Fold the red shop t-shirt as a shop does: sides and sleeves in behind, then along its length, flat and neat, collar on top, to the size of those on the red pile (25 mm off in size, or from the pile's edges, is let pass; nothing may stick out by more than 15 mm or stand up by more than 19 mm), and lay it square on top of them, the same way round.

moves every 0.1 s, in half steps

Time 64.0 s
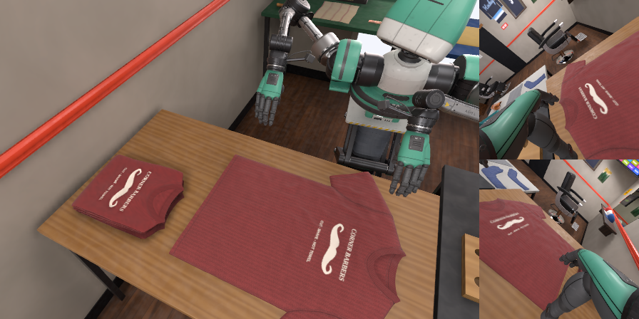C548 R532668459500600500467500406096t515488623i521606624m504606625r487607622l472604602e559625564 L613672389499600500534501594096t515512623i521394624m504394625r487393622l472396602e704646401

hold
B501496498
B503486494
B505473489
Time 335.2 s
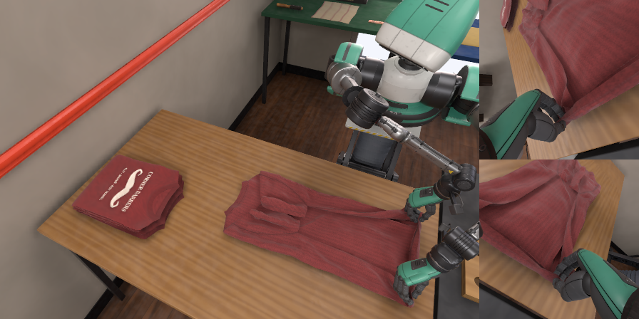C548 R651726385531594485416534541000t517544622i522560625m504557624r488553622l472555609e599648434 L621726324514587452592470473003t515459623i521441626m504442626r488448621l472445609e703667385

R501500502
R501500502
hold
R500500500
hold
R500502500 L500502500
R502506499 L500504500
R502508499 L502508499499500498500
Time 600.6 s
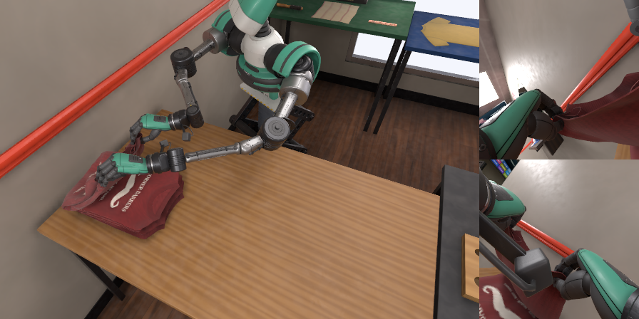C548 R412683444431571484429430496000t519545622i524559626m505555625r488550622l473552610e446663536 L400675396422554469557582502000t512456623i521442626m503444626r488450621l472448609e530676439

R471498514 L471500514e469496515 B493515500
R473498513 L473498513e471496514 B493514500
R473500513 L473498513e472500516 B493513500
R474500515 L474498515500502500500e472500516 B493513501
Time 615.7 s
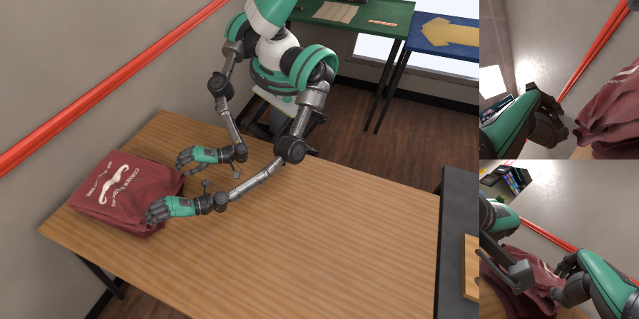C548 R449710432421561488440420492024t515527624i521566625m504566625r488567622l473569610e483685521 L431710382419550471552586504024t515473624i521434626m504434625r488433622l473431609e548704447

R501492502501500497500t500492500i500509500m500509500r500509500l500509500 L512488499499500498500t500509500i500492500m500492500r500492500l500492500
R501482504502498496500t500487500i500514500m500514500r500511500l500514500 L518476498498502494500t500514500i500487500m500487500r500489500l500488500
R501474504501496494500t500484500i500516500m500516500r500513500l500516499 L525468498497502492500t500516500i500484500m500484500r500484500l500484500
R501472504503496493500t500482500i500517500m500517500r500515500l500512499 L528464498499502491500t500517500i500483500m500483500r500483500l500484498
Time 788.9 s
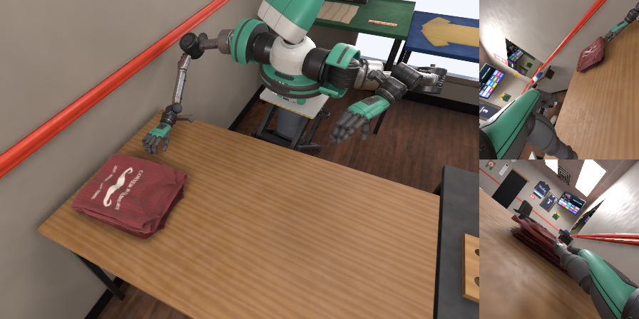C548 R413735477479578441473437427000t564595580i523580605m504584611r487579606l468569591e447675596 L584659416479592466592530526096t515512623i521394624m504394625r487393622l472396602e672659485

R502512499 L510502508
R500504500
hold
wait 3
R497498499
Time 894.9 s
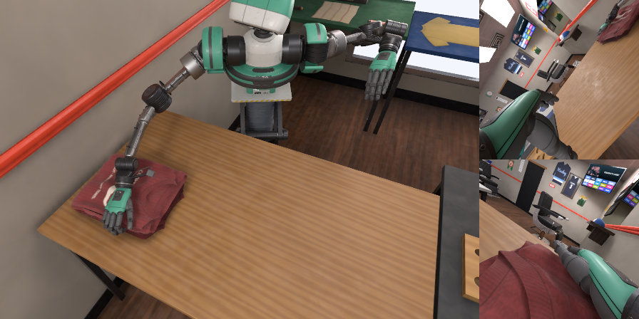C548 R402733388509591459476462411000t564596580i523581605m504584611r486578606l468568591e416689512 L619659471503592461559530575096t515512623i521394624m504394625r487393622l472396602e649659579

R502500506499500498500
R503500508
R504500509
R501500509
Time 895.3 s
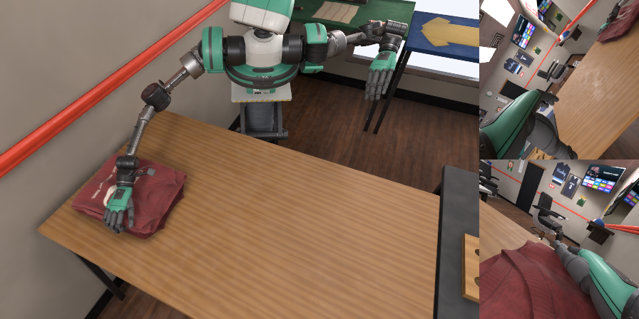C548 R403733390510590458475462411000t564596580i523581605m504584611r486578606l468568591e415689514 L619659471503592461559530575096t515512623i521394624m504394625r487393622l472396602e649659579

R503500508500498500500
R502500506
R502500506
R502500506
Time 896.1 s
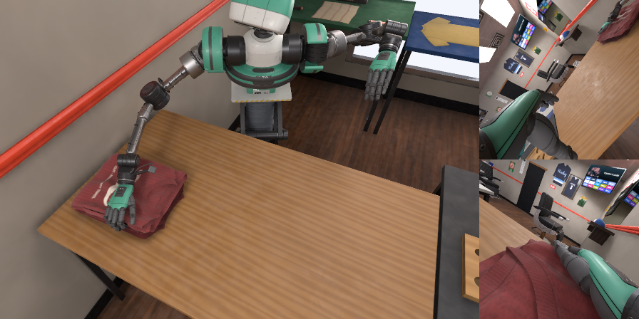C548 R403733392510590459476462411000t564596580i523581605m504584611r486578606l468569591e413689517 L619659471503592461559530575096t515512623i521394624m504394625r487393622l472396602e649659579

Ri500499500l500500501
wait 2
R497500492
R493500486l500500499
R490498481500502500500
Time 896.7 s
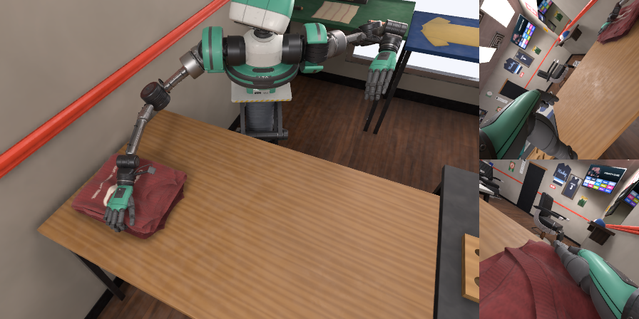C548 R403733390510590459476462411000t564596580i523580605m504584611r486578606l468569592e414689515 L619659471503592461559530575096t515512623i521394624m504394625r487393622l472396602e649659579

R488498479
R490498485
R489498495
R487496502
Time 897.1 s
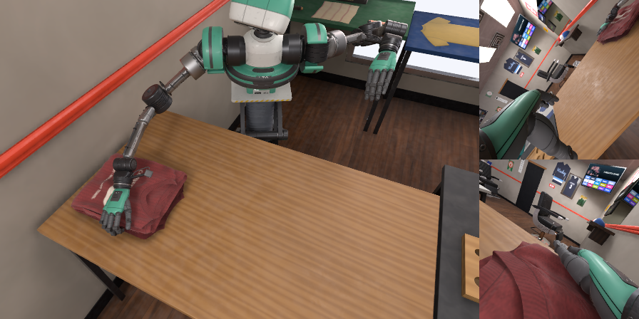C548 R401732387510590459476462411000t564596580i523580605m504584611r486578606l468569591e417689511 L619659471503592461559530575096t515512623i521394624m504394625r487393622l472396602e649659579

R482498505
R478498507
R475498509
R472498512
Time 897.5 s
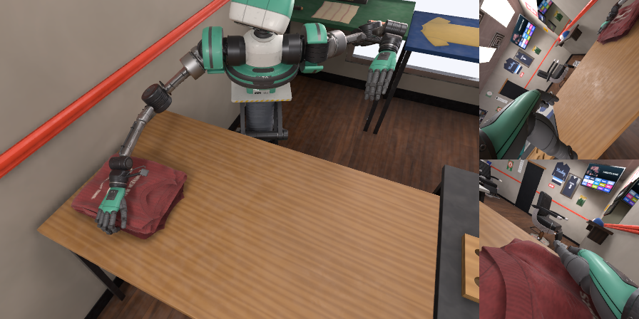C548 R396732389510590458476462411000t564596580i523580605m504584611r486578606l468569591e416689512 L619659471503592461559530575096t515512623i521394624m504394625r487393622l472396602e649659579

R472498512
R472500512
R470500513
R472500512
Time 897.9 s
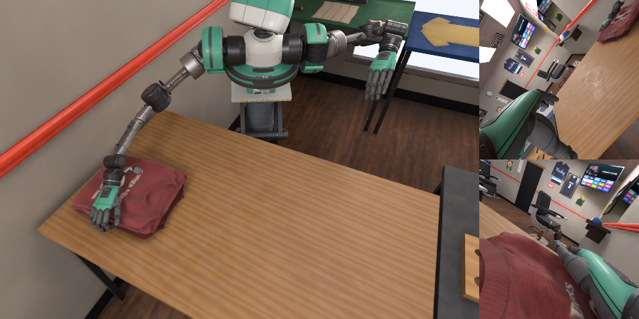C548 R390732391510590458476462411000t564596580i523580605m504584611r486578606l468569591e416688512 L619659471503592461559530575096t515512623i521394624m504394625r487393622l472396602e649659579

R477500508
R487498506
hold
hold
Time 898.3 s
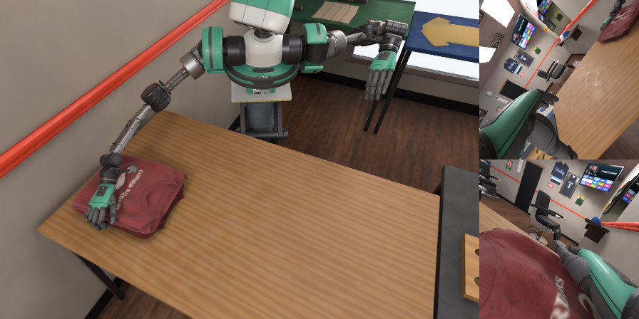C548 R387732392510590458476462411000t564596580i523580605m504584611r486578606l468569591e415688513 L619659471503592461559530575096t515512623i521394624m504394625r487393622l472396602e649659579

hold
hold
R501500502
R502500503
R502500506
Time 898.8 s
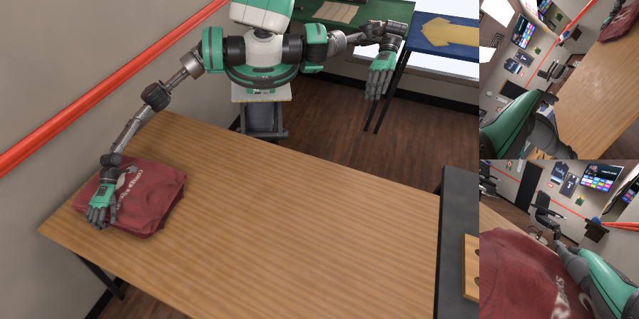C548 R387732393510590458476462411000t564596580i523580605m504584611r486578606l468569591e415688513 L619659471503592461559530575096t515512623i521394624m504394625r487393622l472396602e649659579

R502500506
R503500508
R503500508
R503500508
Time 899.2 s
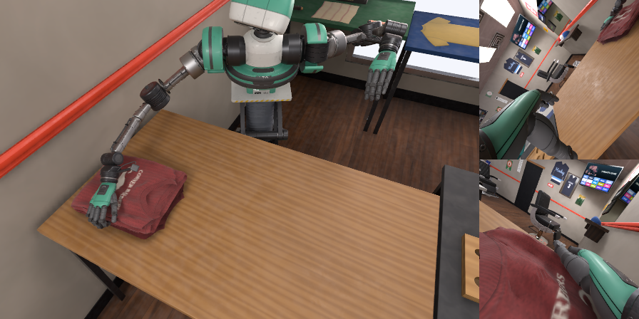C548 R388732394510590458476462411000t564596580i523580605m504584611r486578606l468569591e414688515 L619659471503592461559530575096t515512623i521394624m504394625r487393622l472396602e649659579

R503500508
R503500508
R502498506
R502500506
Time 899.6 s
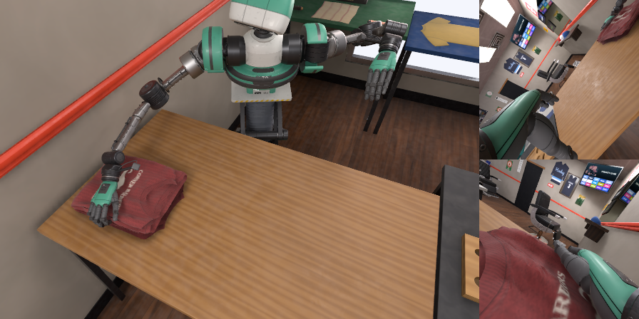C548 R388732396510590458476462411000t564596580i523580605m504584611r486578606l468569591e413688517 L619659471503592461559530575096t515512623i521394624m504394625r487393622l472396602e649659579

R503500508e491492508
R503500508
R502498506
R503500505502498499500l500499500
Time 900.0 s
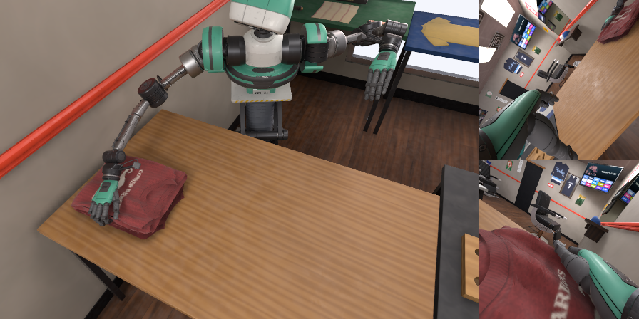C548 R389732397510590459476462411000t564596580i523580605m504584611r486578606l468569591e411687519 L619659471503592461559530575096t515512623i521394624m504394625r487393622l472396602e649659579

R501498504
R501498504
hold
hold
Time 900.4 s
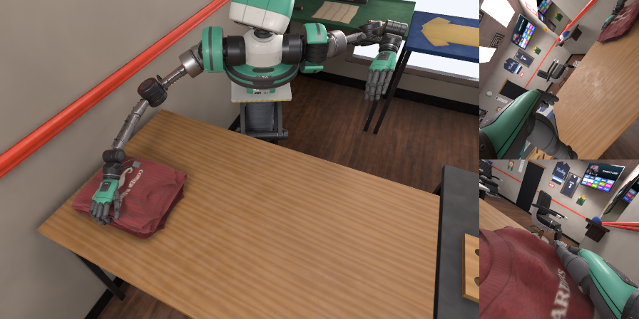C548 R389732398511591459476462410000t564596580i523580605m504584611r486578606l468568591e411686519 L619659471503592461559530575096t515512623i521394624m504394625r487393622l472396602e649659579

hold
R496500486500502500500
R492498474
R493496471498502501500
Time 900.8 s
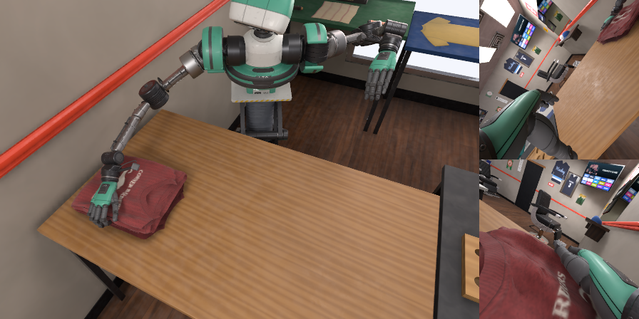C548 R388732394510591459476462411000t564596580i523580605m504584611r486578606l468568591e413687516 L619659471503592461559530575096t515512623i521394624m504394625r487393622l472396602e649659579

R496494476
R502486484498504501500
R505474489500506500500
R509460492
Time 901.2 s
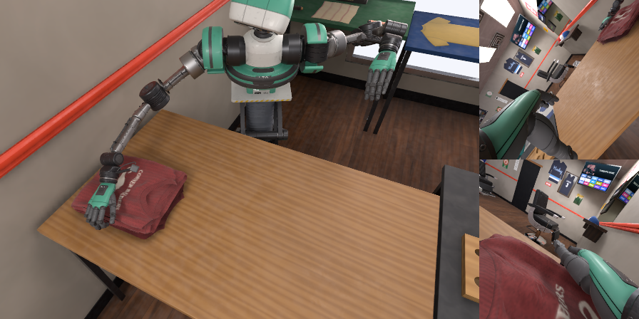C548 R388728391509590458473462412000t564596580i523580605m504584611r486578606l468568591e414686513 L619659471503592461559530575096t515512623i521394624m504394625r487393622l472396602e649659579

R514450493500504500500
R516444492500504500500
R518442491500506500500
R523448492
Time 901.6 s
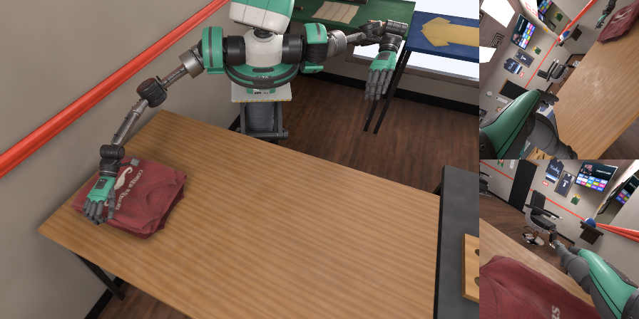C548 R392717389507590458470462413000t564596580i523580605m504584611r486578606l468568591e412683514 L619659471503592461559530575096t515512623i521394624m504394625r487393622l472396602e649659579

R524452493500504500500
R527456494
R529454493501502502500
R531456496501502502500
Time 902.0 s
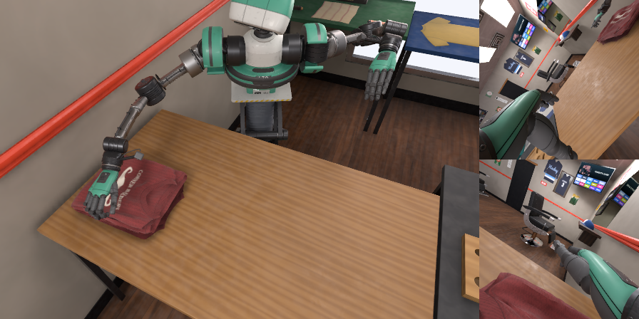C548 R398707388506591459469462413000t564596580i523580605m504584611r486578606l468568591e411681514 L619659471503592461559530575096t515512623i521394624m504394625r487393622l472396602e649659579

R534456497501502502500
R537458497502502503500
R539458498502502503500e497486495
R542462501502502503500
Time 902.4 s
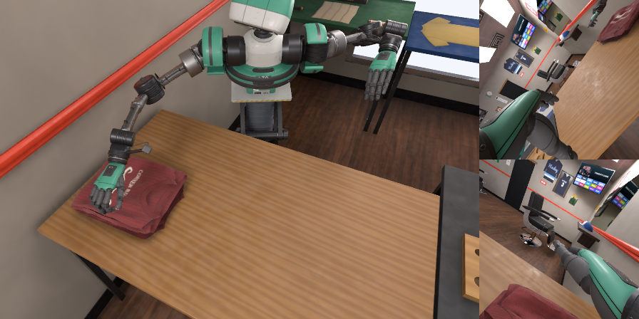C548 R405699388503591460468463413000t564596580i523580605m504584611r486578606l468568591e411678513 L619659471503592461559530575096t515512623i521394624m504394625r487393622l472396602e649659579

R542460501502502503500
R544462502502502503500
R545466503504502502500
R545470503504502502500
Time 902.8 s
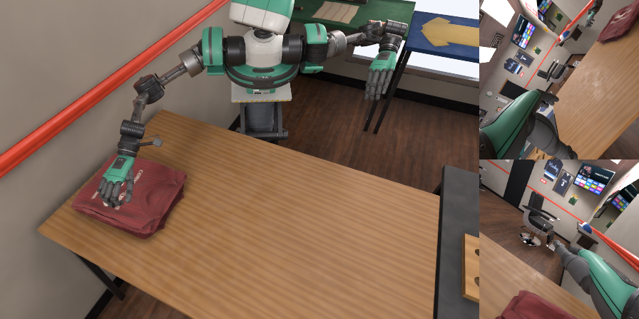C548 R415692389501592462467464413000t564596580i523580605m504584611r486578606l468568591e411677511 L619659471503592461559530575096t515512623i521394624m504394625r487393622l472396602e649659579

R544470502503500505500
R544474505503500505500
R544476505
R541478504504500502500
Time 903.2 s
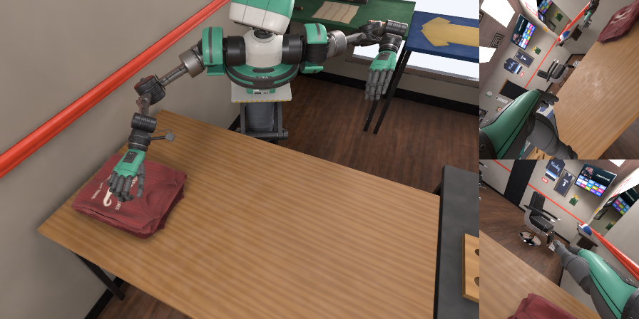C548 R424687390498593463468465412000t564596580i523580605m504584611r486578606l468568591e413677509 L619659471503592461559530575096t515512623i521394624m504394625r487393622l472396602e649659579

R537482505505500504500
R535484506
R529488505502500503500
R518492502
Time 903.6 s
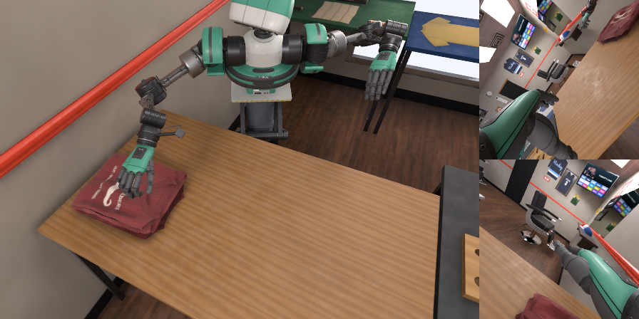C548 R430684391495594465469466411000t564596580i523580605m504584611r486578606l468568591e414676506 L619659471503592461559530575096t515512623i521394624m504394625r487393622l472396602e649659579

hold
hold
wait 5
B500505495
B499513486
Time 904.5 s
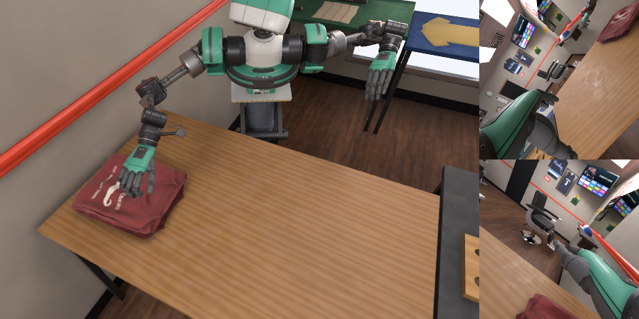C548 R430684392495594466468466411000t564596580i523580605m504584611r486578606l468568591e415676506 L619659470503592461559530575096t515512623i521394624m504394625r487393622l472396602e650659578

B499524474
B498534464
B498543455
B498549449
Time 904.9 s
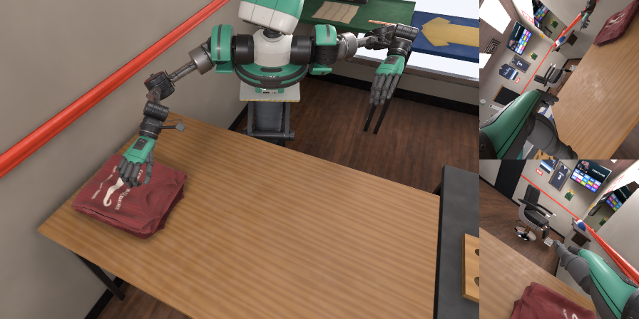C548 R427684402492594466460466415000t564596580i523580605m504584611r486578606l468568591e423676518 L623659462499592461566530569096t515512623i521394624m504394625r487393622l472396602e664659567

B499553444
B499555441
B499555441
B499553443
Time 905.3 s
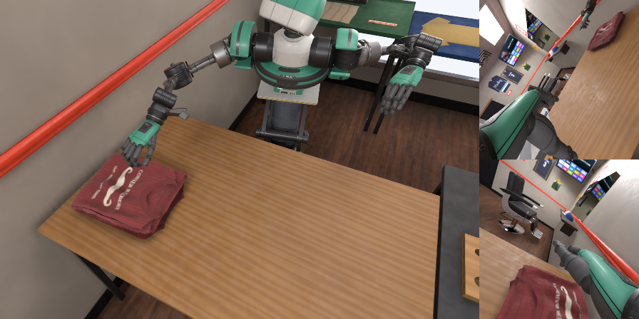C548 R425684421486594468446466423000t564596580i523580605m504584611r486578606l468568591e440676536 L628659447492592461577530556096t515512623i521394624m504394625r487393622l472396602e686659544

R500500500 B499550447
B499544453
B499535462
B499526472
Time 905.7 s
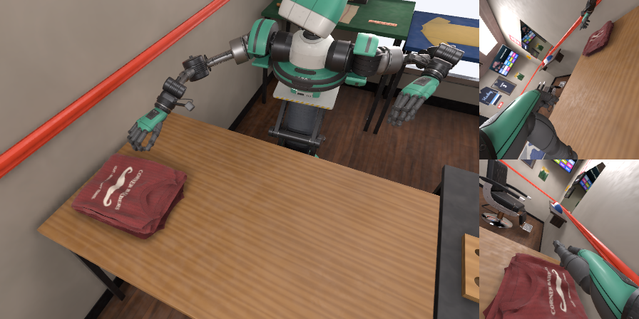C548 R426683436482594470436466431000t564596580i523580605m504584611r486578606l468568591e456676548 L631659434487592463584530545096t515512623i521394624m504394625r487393622l472396602e700659522

B499516483
hold
hold
hold
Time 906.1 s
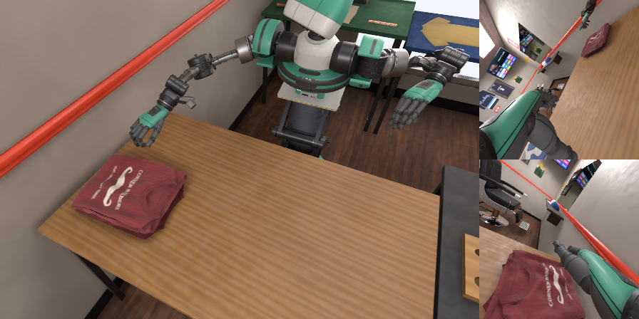C548 R426684440481594471434466433000t564596580i523580605m504584611r486578606l468568591e460676550 L631659432486592463585530543096t515512623i521394624m504394625r487393622l472396602e703659517

hold
hold
hold
hold
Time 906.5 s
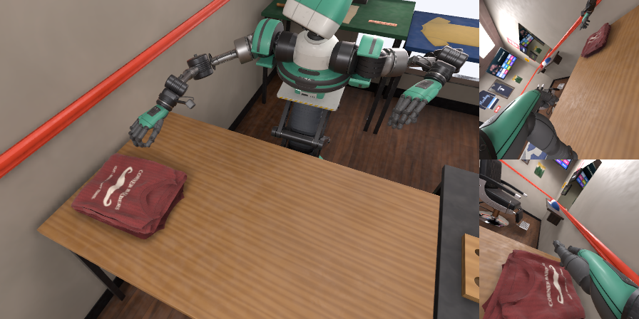C548 R426684440481594471434466433000t564596580i523580605m504584611r486578606l468568591e460676550 L630659432486592463585530543096t515512623i521394624m504394625r487393622l472396602e703659517

hold
hold
hold
hold
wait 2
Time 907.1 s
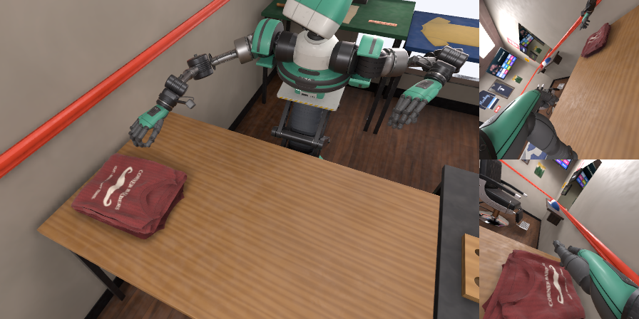C548 R426684440481594471434466433000t564596580i523580605m504584611r486578606l468568591e460676550 L630659432486592463585530543096t515512623i521394624m504394625r487393622l472396602e703659517

hold
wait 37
B504495500
B513487499
B523478498
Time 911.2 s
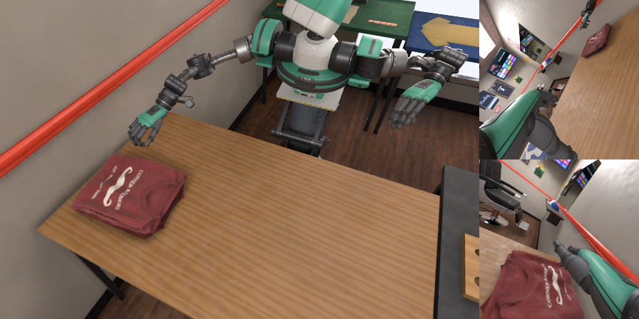C548 R424682440480594471434465433000t564596580i523580605m504584611r486578606l468568591e457676550 L629659431485592463585531543096t515512623i521394624m504394625r487393622l472396602e700659516

B530472498
B532470498
B528473498
B519481499
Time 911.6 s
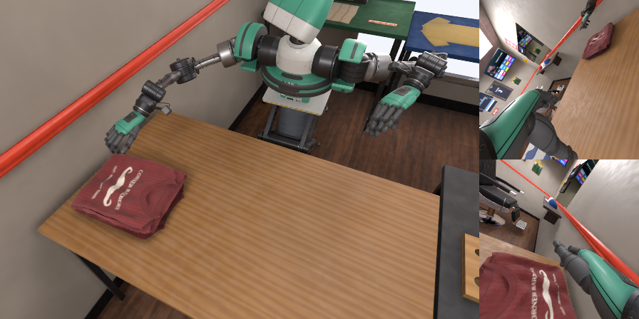C548 R405685433481594471433466433000t564596580i523580605m504584611r486578606l468568591e441676544 L609659424486592464586530542096t515512623i521394624m504394625r487393622l472396602e684659509

hold
hold
hold
hold
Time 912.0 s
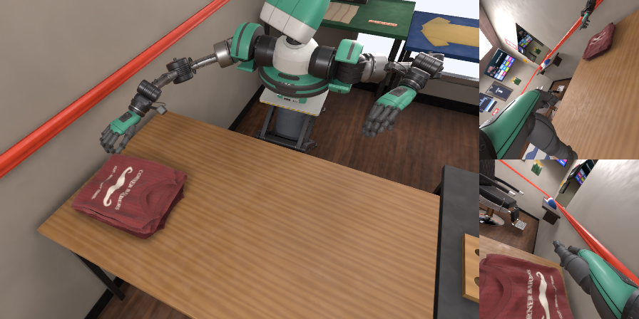C548 R404683433481594471434466433000t564596580i523580605m504584611r486578606l468568591e439676543 L609659424485592463585530542096t515512623i521394624m504394625r487393622l472396602e682659508

hold
hold
hold
hold
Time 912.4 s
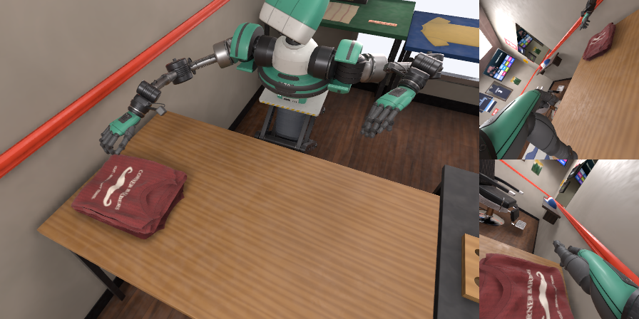C548 R403684433481594471434466433000t564596580i523580605m504584611r486578606l468568591e439676543 L608659423486592463586530542096t515512623i521394624m504394625r487393622l472396602e681659508

hold
hold
hold
Ri500503501
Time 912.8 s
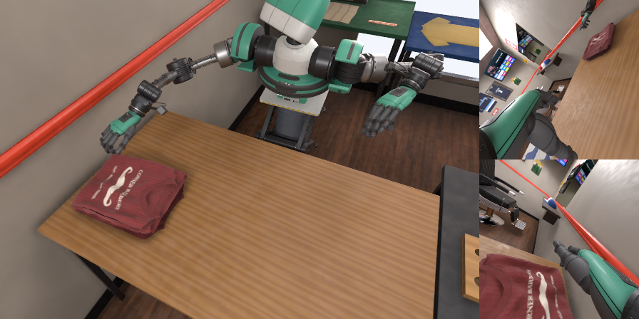C548 R404684433481594471434466433000t564596580i523580605m504584611r486578606l468568591e439676543 L608659424486592463585530542096t515512623i521394624m504394625r487393622l472396602e682659508

Rt498502499i501516507m500508504r500503502l500501500
Rt495505497i501535508m500530509r499518508l499508505
Rt496506496i503549496m500552501r498539508l497525509
Rt495505497i502541488m500554487r497552495l494539503
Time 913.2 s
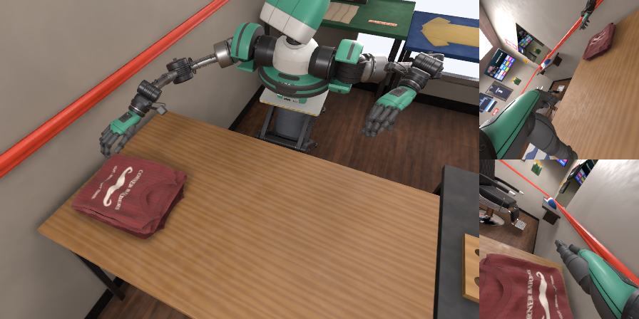C548 R404684433481594471434466433002t561600577i525617613m504617620r485599615l467579598e439676543 L608659424486592463585530542096t515512623i521394624m504394625r487393622l472396602e681659508

Rt494504498i502524486m500535483r497541486l494539492
Rt496503499i501510491m500515488r499521488l496525488
Rt498501500i500505495m500505495r499508493l498513490
Rt497501500r500504496l499506494
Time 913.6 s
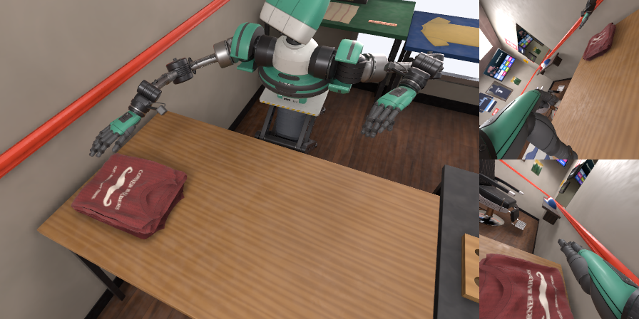C548 R403684433481594471434466433029t557603575i527643598m504652603r483641601l461620588e439676543 L608659424486592463585530542096t515512623i521394624m504394625r487393622l472396602e681659508

Rt496502500i500501499r500504496
R498508508t499501499
R496518519500498500500t501500499
R495526529
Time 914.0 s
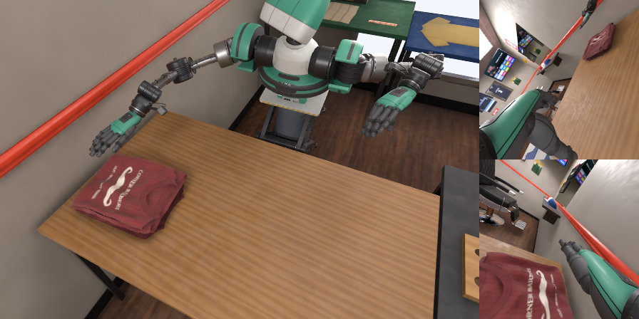C548 R403686435481594471434466433029t555605574i527644597m504653602r483644597l460623585e438677546 L608659423485592463585530542096t515512623i521394624m504394625r487393622l472396602e681659508

R496530534503498501500t501499500
R494534538503496501500
R493538540503496501500
R491542544
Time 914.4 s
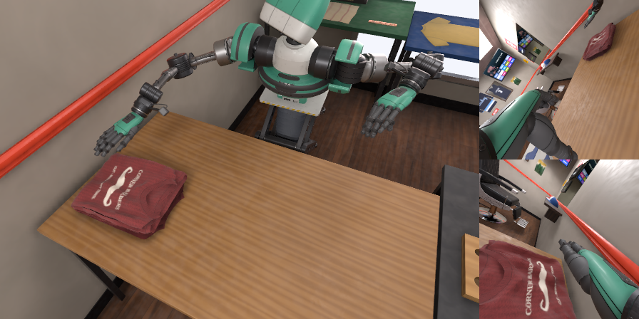C548 R402693442481594472436466431030t555604574i527644597m504653602r483645597l460623585e438676555 L608659424485592463585530542096t515512623i521394624m504394625r487393622l472396602e681659508

R492544546503496501500
R492544549503496501500
R492546549503496501500
R493546550503496501500
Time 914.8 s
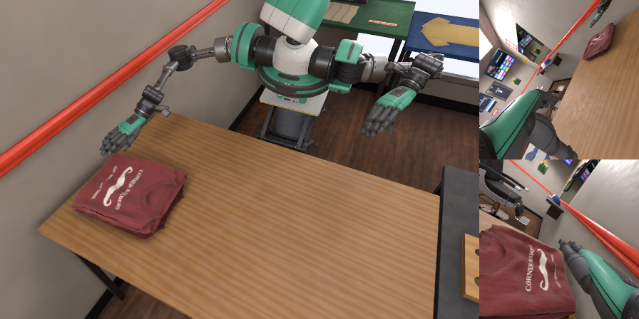C548 R400702452481594473438467429030t555604574i527644597m504653602r483645597l460623585e438673567 L608659424485592463585530542096t515512623i521394624m504394625r487393622l472396602e681659508

R493546550503496501500
R492546549503496501500
R492546549503496501500
R494544545502496499500
